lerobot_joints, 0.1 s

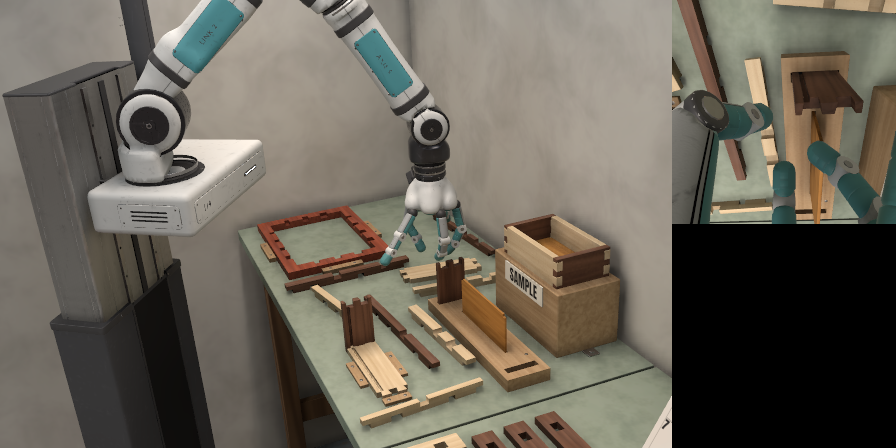R joints -22 37 111 0 31 42, 513 186 155, 0 0 -100, 94 -35 0, 37, tips 0 -27 146, 113 -37 129, 15 22 147, -15 22 146, -112 -36 130. Torso joints 809. Camera 805 -1127 787, -32 86 -39, 95 31 -10
{"j1.pos": -22.1, "j2.pos": 37.3, "j3.pos": 111.3, "j4.pos": 0.1, "j5.pos": 31.4, "j6.pos": 42.3, "grip.pos": 23, "thumb_x.pos": 0.0, "thumb_y.pos": -26.7, "thumb_z.pos": 146.3, "index_x.pos": 112.7, "index_y.pos": -36.9, "index_z.pos": 129.2, "middle_x.pos": 15.4, "middle_y.pos": 21.5, "middle_z.pos": 146.7, "ring_x.pos": -15.5, "ring_y.pos": 21.5, "ring_z.pos": 146.4, "little_x.pos": -111.5, "little_y.pos": -36.2, "little_z.pos": 130.5, "t1.pos": 809.0}

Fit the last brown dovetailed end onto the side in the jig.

{"j1.pos": -23.4, "j2.pos": 40.0, "j3.pos": 106.7, "j4.pos": 0.2, "j5.pos": 33.5, "j6.pos": 63.4, "grip.pos": 24, "thumb_x.pos": 0.0, "thumb_y.pos": -27.1, "thumb_z.pos": 147.0, "index_x.pos": 112.8, "index_y.pos": -36.9, "index_z.pos": 129.4, "middle_x.pos": 15.2, "middle_y.pos": 20.9, "middle_z.pos": 146.0, "ring_x.pos": -15.1, "ring_y.pos": 21.0, "ring_z.pos": 145.9, "little_x.pos": -113.1, "little_y.pos": -36.6, "little_z.pos": 129.6, "t1.pos": 809.0}
